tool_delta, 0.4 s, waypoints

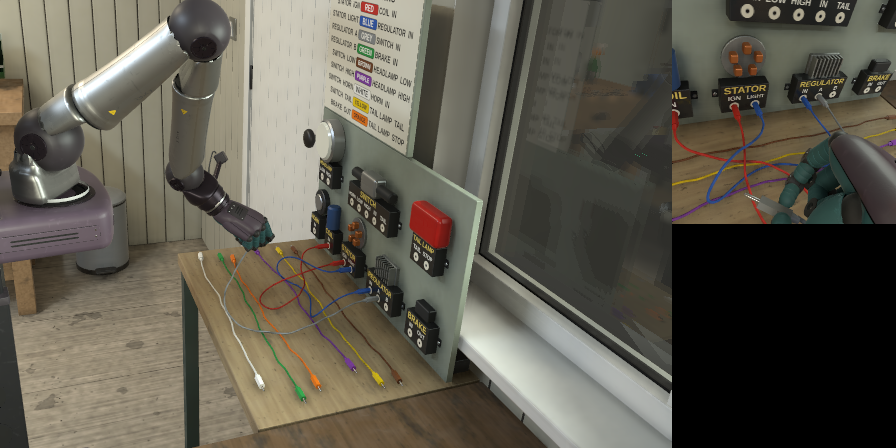R -135 623 1318, 14 91 40, 96 -1 -30, 0, tips 18 35 107, 19 55 109, 7 44 63, -10 43 57, -22 42 51. Base. Camera 742, 3 39 92, 100 -7 0

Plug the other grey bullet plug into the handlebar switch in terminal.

R507579456485498535501t500505498i501495497m500500501r500500500l501500500 B500500500
